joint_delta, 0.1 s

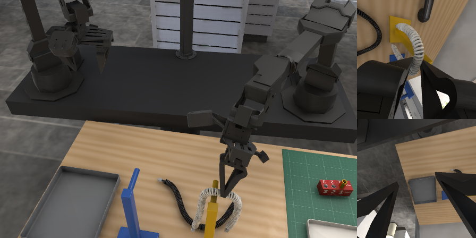R joints 48 2 82 -1 98 47, 306 -204 290, 0 -2 -100, -1 100 -2, 66. L joints 33 27 66 -7 50 -61, 582 153 219, 55 -24 -80, 82 -4 58, 14. Camera 941 108 740, -72 -9 -68, -12 99 0

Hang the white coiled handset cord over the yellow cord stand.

L497500507501492498490
